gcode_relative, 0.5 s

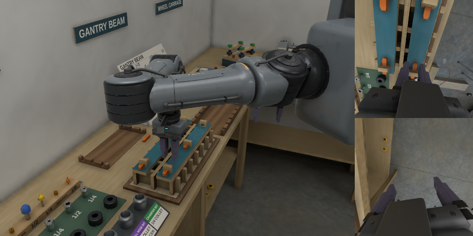R 533 -196 855, 0 0 -100, -43 -90 0, 94. L 303 404 977, 0 0 -100, -77 -64 0, 25. Base. Camera -483 755 1551, 80 -39 -46, -44 -90 -1

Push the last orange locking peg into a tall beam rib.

T2 G91 G1 X6.5 Y0.7 Z17.2
